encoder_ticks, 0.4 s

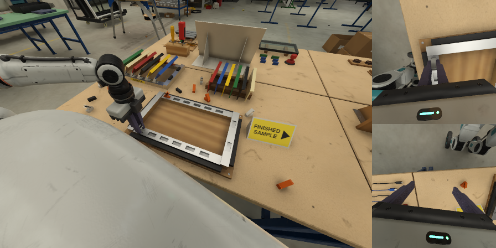R joints 106 73 -92 113 -80 100 -138, 389 -351 167, 0 0 -100, 0 100 0, 128. L joints 67 98 -76 135 86 -82 -38, 276 383 49, 0 0 -100, 97 23 0, 15. Torso joints 362. Base. Head 35 52. Camera 131 42 475, 51 35 -78, 57 -82 0
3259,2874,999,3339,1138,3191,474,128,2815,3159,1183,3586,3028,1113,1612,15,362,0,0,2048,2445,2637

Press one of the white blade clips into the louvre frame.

3261,2874,1000,3339,1139,3192,474,128,2819,3163,1192,3589,3039,1106,1612,0,362,0,0,2048,2445,2637
